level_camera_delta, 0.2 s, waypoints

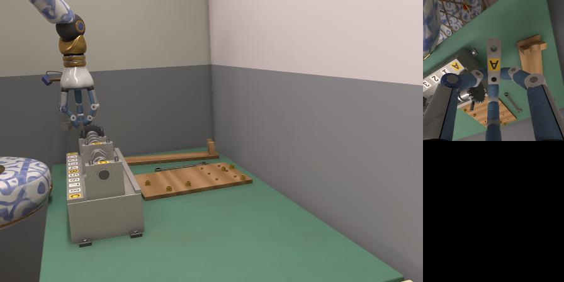R -369 194 1184, 0 100 0, 67 0 74, 16, tips 0 -16 146, 15 9 146, -12 7 145. Base. Camera 353, -1 22 98, 100 4 0

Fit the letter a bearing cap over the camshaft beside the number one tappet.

R529470476500469500485t500510495i487491493m510495494
